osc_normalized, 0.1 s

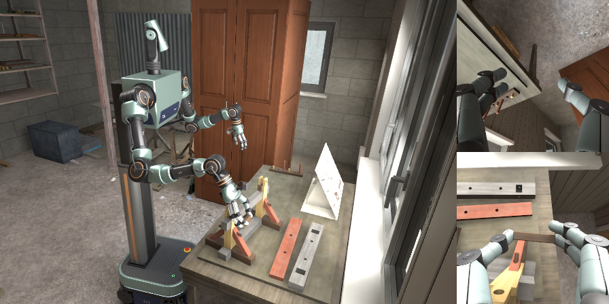R 633 -467 246, 58 -16 -80, -19 -98 6, 50, tips 0 -34 145, 12 30 146, -12 36 147. L 439 341 203, 16 10 -98, -67 74 -3, 72, tips 0 45 145, 12 -45 147, -12 -44 146. Base. Camera 770 -1371 915, -21 89 -40, 97 24 3

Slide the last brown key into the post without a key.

[-0.026, 0.023, 0.046, 0.000, 0.000, 0.000, 0.44, 0.000, 0.000, 0.000, 0.000, 0.000, 0.000, 0.000, 0.000, 0.000, 0.000, 0.000, 0.000, 0.000, 0.000, 0.000, -0.15, 0.000, 0.000, 0.000, 0.000, 0.000, 0.000, 0.000, 0.000, 0.000, 0.000, 0.000, 0.000]
